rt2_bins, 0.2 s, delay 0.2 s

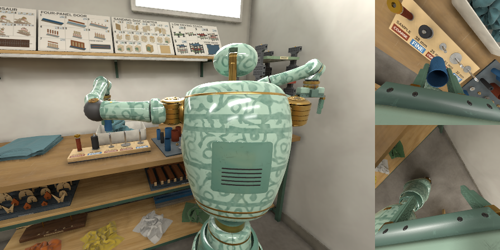R 318 -419 267, 0 0 -100, 0 -100 0, 110. L 327 653 199, 0 -1 -100, 80 -60 1, 41. Base. Camera -638 124 445, 96 7 -26, 7 -100 -1

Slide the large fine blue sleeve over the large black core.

0 128 128 128 128 128 128 0 124 139 128 129 128 129 171 128 128 128
